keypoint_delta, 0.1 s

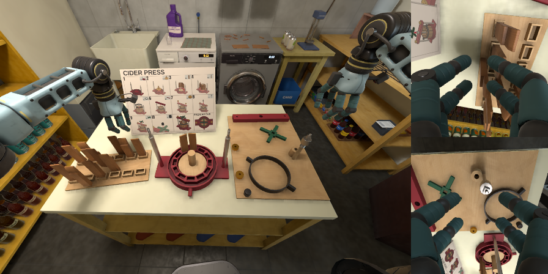R 397 323 411, -1 100 -1, -4 -1 -100, 45, tips 19 -30 131, 19 30 131, -19 30 131, -19 -30 131. L -319 425 442, 0 100 1, 22 1 -98, 18, tips 19 17 131, 19 -17 131, -19 -17 131, -19 18 131. Base. Head -6 48. Camera 1427, 0 74 67, 100 0 0

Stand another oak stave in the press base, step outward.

R500500500499500496500500505t500499500i500500500m500500500r500500500 L443508480497499503504499495t500500500i500500500m500500500r500500500 B500500500
